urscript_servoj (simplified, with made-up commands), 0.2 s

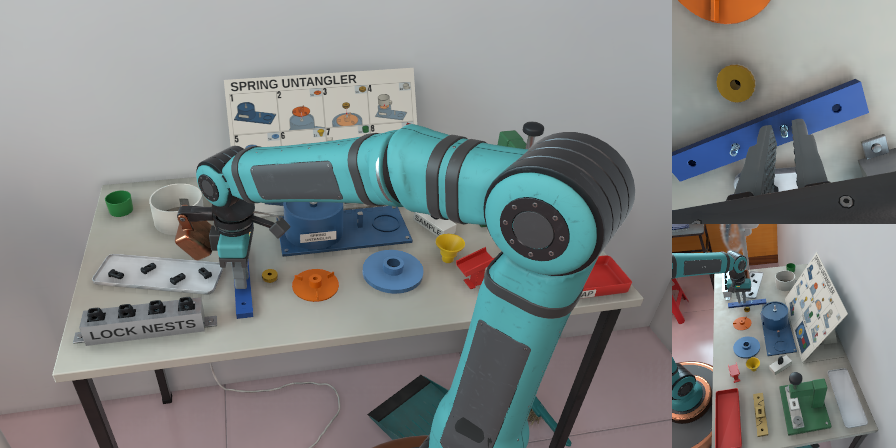R joints -28 -9 123 0 66 -39, 474 223 31, 0 0 -100, -93 38 0, 16. Base. Camera -351 371 771, 74 -30 -60, -38 -93 0
servoj([-0.4956, -0.1645, 2.1475, -0.0035, 1.1579, -0.6860])
rq_move(217)
set_base([0.000, 0.000, 0.0000])

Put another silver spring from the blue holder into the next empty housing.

servoj([-0.4957, -0.1622, 2.1457, -0.0035, 1.1586, -0.6860])
rq_move(224)
